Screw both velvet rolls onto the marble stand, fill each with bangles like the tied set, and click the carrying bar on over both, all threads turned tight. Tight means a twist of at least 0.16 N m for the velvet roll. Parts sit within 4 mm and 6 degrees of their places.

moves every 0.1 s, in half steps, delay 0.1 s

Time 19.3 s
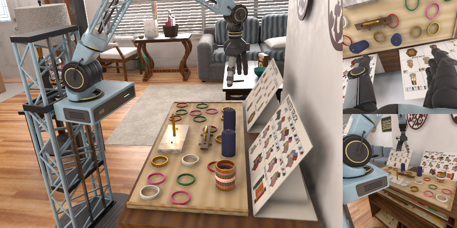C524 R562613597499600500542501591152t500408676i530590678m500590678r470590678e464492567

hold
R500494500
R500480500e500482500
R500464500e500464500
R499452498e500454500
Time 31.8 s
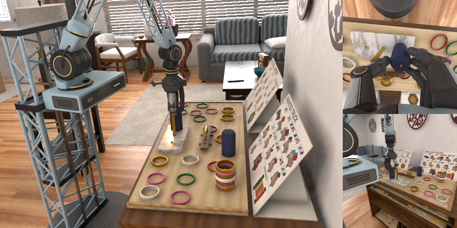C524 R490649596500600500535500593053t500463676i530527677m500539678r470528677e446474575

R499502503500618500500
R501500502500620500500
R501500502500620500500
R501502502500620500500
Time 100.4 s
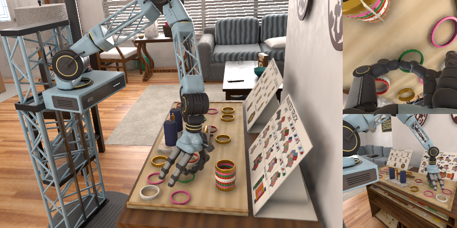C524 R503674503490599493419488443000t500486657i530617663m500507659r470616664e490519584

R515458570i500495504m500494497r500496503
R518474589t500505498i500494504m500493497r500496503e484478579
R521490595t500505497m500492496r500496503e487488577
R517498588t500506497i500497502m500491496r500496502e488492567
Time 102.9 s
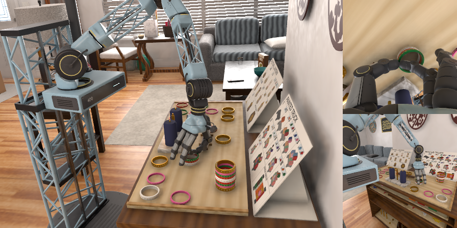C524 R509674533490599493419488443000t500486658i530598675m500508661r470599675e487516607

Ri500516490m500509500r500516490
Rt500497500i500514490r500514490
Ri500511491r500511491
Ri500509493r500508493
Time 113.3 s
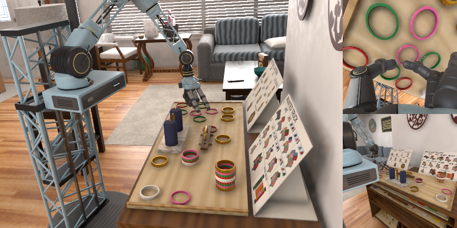C524 R514672658505599489542488410015t500480658i530625657m500518660r470622660e443509671

R504514502
R507528505
R506534503
R503526501500500500500
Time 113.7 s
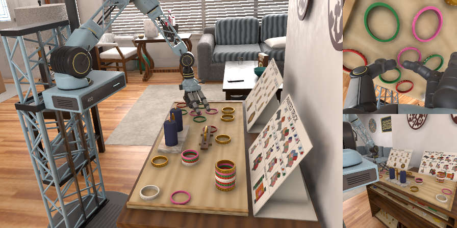C524 R515677659505599489542488410015t500480658i530625657m500518660r470622660e446513672

R499518498
R500514500t500502500m500498500r500503497
R500508500t500505500m500495500
Rm500495500
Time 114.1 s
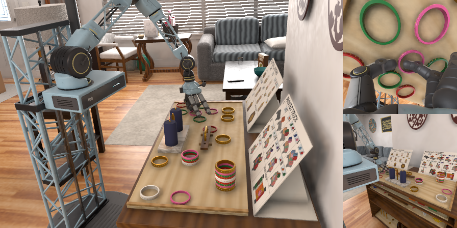C524 R515680659505599489542488410011t500481658i530625657m500516660r470621660e448514672

R501504497t500504500m500495499
Rt500504500m500495500
Rm500495500
Rt500503500m500495500
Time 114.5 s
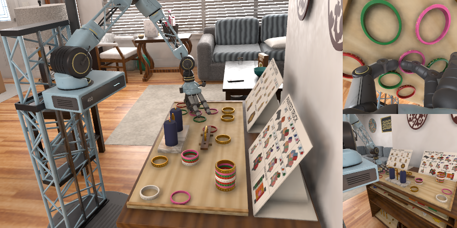C524 R515680659505599489542488410002t500485657i530625657m500510660r470621660e448514672

Rt500504501
Rt500501499m500496498
Rt500502499i500496503m500495497r500501499
R501498497t500503498i500494505m500494496
R501490497t500503499i500494505m500494497r500499500
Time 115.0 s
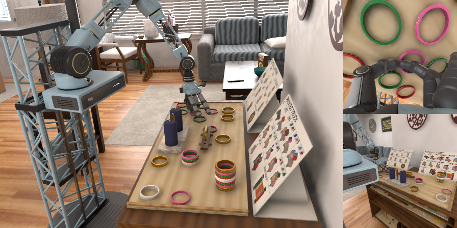C524 R515680659505599489542488410000t500486657i530622659m500508660r470620661e448514672

R502478496i500495504
R506468494i500496503r500501499
R525464483500496500500t500504498i500496503m500494497r500502498
R547466470500494500500t500505498i500496503m500493496r500503498
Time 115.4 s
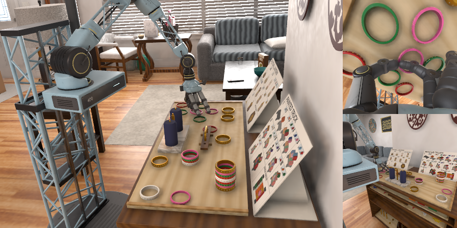C524 R516675658505599489543488410000t500486658i530616663m500508660r470615665e447511670

R572472453500492500500i500495503m500492496r500502498
R583478444500488500500t500505497i500493505m500492495r500501499e548508463
R588484441500488500500t500505497i500492505m500491495r500498502
R589486443500488500500t500506497i500492505m500490494r500498501
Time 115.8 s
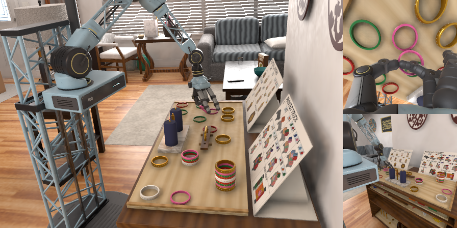C524 R532670648506599489549488414000t500487657i530610668m500507660r470612667e456512662

R584486446500488500500i500492505m500489494r500499501
R573488450500490500500t500507496i500494503m500488493r500499501
R558496461499494498500m500487492r500497502
R546502471499496498500t500508496i500499500m500486492r500499500
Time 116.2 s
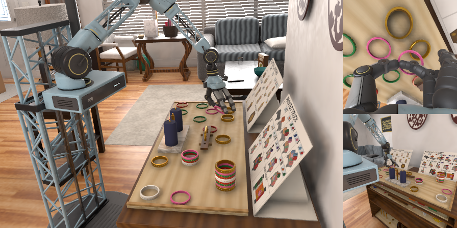C524 R549667637506599490556488418000t500487658i530601673m500507660r470611668e466515654

R528508484t500509495m500486491r500501499
R513512490502498499500m500485491
Rt500510494m500484489
Ri500499501m500483489r500504497
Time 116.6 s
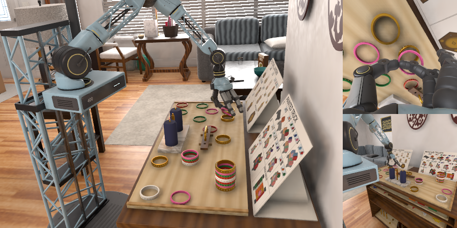C524 R554669633506599490557488419000t500487658i530601673m500507661r470607671e469517652

hold
Rt500511494i500497502m500482488r500503498
R500502500
R503512498t500512493i500496502m500481487r500503498
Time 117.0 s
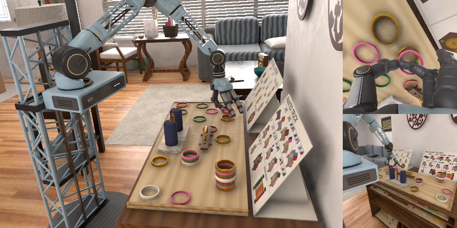C524 R554669633507599490557488419000t500487658i530599674m500507661r470606672e469517652

R505522497
R505524497
R502518499
R498514501t500513492i500498501m500480487r500502499
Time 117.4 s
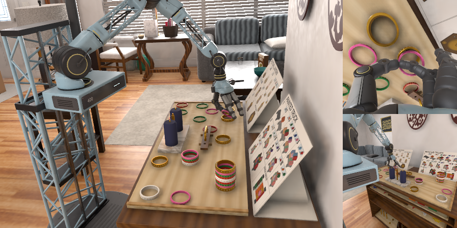C524 R555673633507599490557488419000t500487658i530597676m500507661r470606671e471520651

R498510501t500510494m500485490r500501499
R500506500t500503498i500499500m500495497
Rt500500499i500501499m500501500r500499500
Rt500499499r500498501
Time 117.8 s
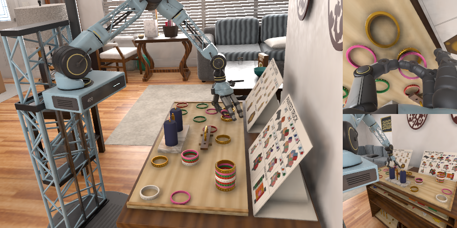C524 R555675633507599490557488419000t500486659i530595676m500506660r470607671e472521651

Rt500498500i500511495m500505500r500505497
Rt500495500i500519489m500507500r500512492
Rt500492500i500520488m500510500r500514490
Rt500494500i500516489m500508500r500512491
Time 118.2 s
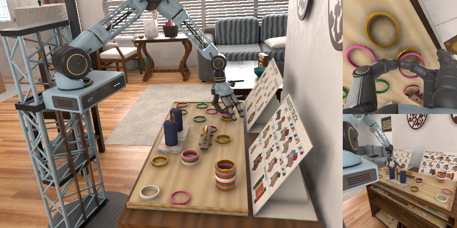C524 R555675633507599490557488419005t500484658i530608669m500512660r470614666e472521651

Rt500498500i500511491r500506495
Ri500507494m500501500r500505495
Ri500505496
R500498500r500503497
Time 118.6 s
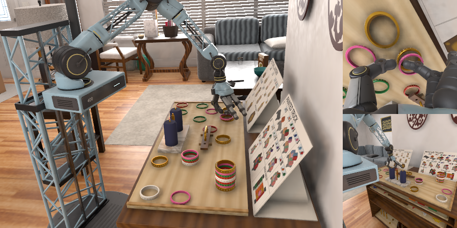C524 R555675633507599490557488419015t500480658i530622659m500518660r470622659e472521651

R497484499i500501499
R489472502
R457474506
R424488512e457462521
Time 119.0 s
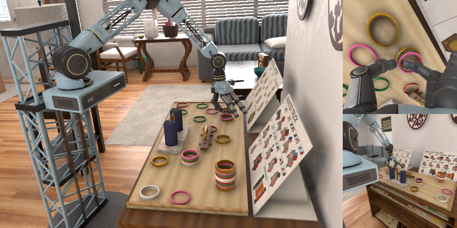C524 R553672633507599490557488419014t500480658i530624657m500517660r470624657e469517652

R397496519e447456524
R382502520e445454521
R375504520e445454516
R375504520e445458513
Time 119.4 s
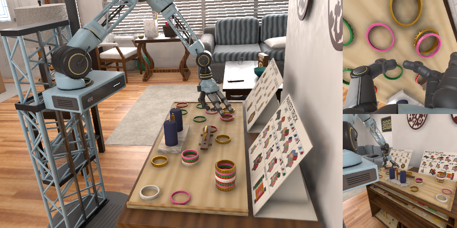C524 R531671637508599491557488419014t500480658i530624657m500517660r470624657e457507656

R376504522e447460512
R378504521e449464511
R386504518e453470511
R396504517e458474508
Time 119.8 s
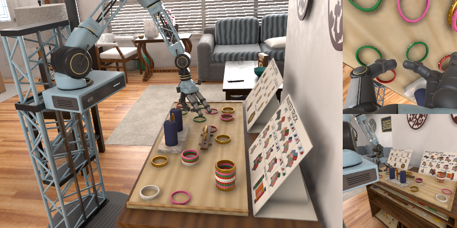C524 R505672642508599490557488419014t500480658i530624657m500517660r470624657e446499658

R416502515e467480508
R434502511e475486505
R457500506e484492505
R477500504e492496502
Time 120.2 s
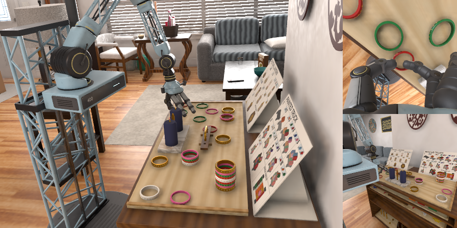C524 R488672645508599490557488419014t500480658i530624657m500517660r470624657e441495659

R489500502e497498502
Re500502500
hold
hold
R500516500
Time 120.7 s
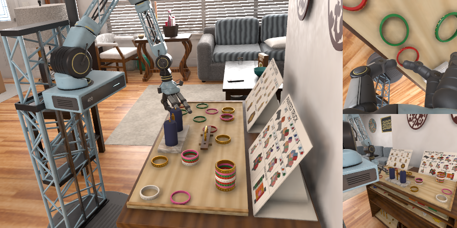C524 R486672645507599490557488419014t500480658i530624657m500517660r470624657e440495659

R498530501
R500532500
R499526498
R499520498
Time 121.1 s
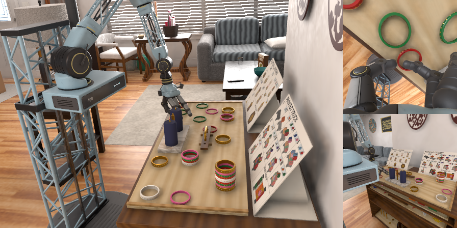C524 R486678645507599490557488419014t500480658i530624657m500517660r470624657e446499659

R500514500t500502500m500498500
R500508500t500505500m500495500
Rt500504500m500494499
R501506497t500504500m500494499
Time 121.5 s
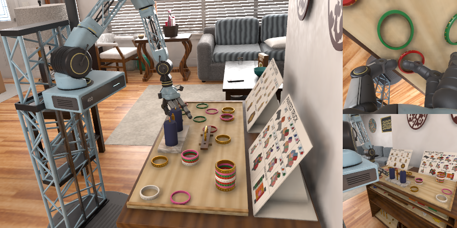C524 R485680646507599491558488419009t500482658i530624657m500515661r470624657e447500659

Rt500503501m500495500
Rt500503501m500495500
Rt500503500
Rt500504500m500499500
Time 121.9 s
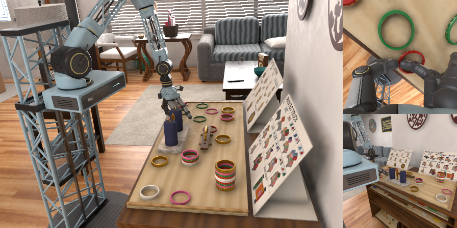C524 R485680646507599491558489419001t500485658i530624657m500509660r470624657e448500658

Rt500501499m500497498
Rt500502499i500496503m500495497r500496503
R502498496i500494505r500495505
R501490497i500494505r500495505
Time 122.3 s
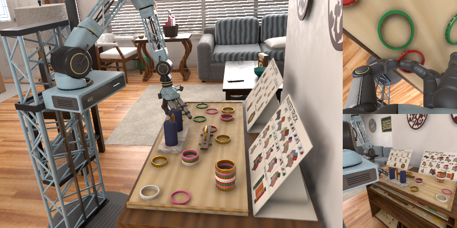C524 R485680646507599491557489419000t500485657i530622659m500508659r470623658e447500658

R499476498i500496504r500495504
R498460497t500503499i500496503r500498501
R498436492i500495503m500496498r500499501
R497416483t500504499i500497502m500495498r500495503
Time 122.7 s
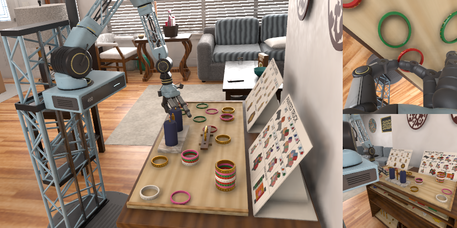C524 R485674645507599491557488419000t500486657i530616664m500507659r470618663e440494658

R494400466498496501500t500504498i500496503m500494497r500493505
R489394446498494501500t500505498i500496503m500493497r500496503
R487398426500490500500t500506497i500495503m500491496r500496503
R484410410500488500500i500496502m500491495r500496503
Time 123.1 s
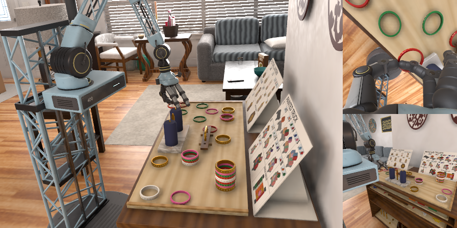C524 R484653637507599491560488421000t500486658i530612667m500507660r470613666e425478647

R482426395498488501500t500507496i500497502m500490494
R480440387496488500500t500508496i500497502m500489494r500497502
R479452380497486499500
R478462376498484501500t500509495i500497502m500487493r500498501
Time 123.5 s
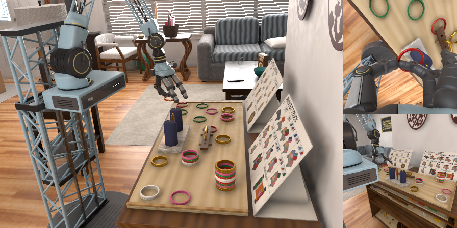C524 R480637615509599492567488427000t500486658i530607670m500506660r470609669e417466626

R478470371498486501500i500497502m500486492r500497501
R481476372497486502500t500510494i500496502m500485491r500497502e489480430
R488484405497488502500t500511493i500496502r500495502e495492464
R494496455i500496502m500484490r500495503
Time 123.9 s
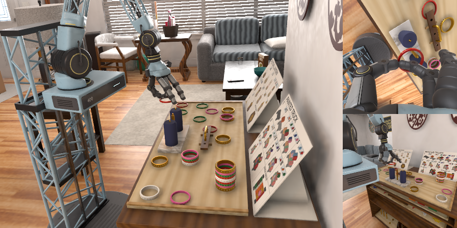C524 R475631588509599493575489435000t500486658i530604672m500506661r470606671e414461610

hold
R503502501t500512492i500496502m500482488r500496502
hold
Rt500513491i500496502m500481487r500496502
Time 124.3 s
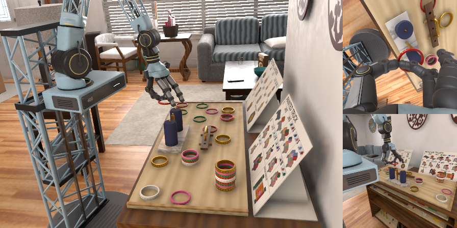C524 R475631586509599492576488436000t500486659i530600674m500506661r470600674e414462611

R499500498i500496502r500496502
R500498484
R500496472500498500500
R500496479
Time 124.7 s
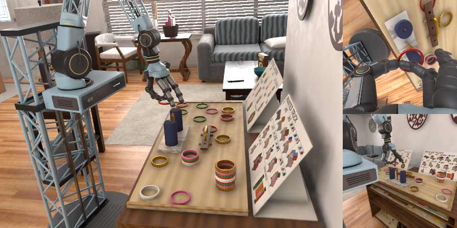C524 R475631584509599492576488436000t500486658i530596676m500506661r470596676e415461609

R500498493
R500500500
hold
hold
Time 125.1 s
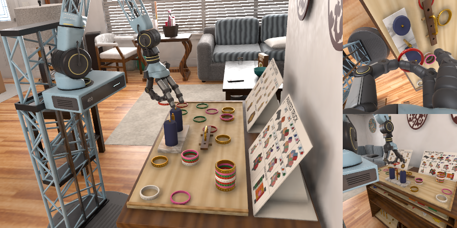C524 R475630582509599492576488437000t500486658i530596676m500506661r470596676e415461609

hold
R498498485500498500500
R499496470
R500496477500498500500
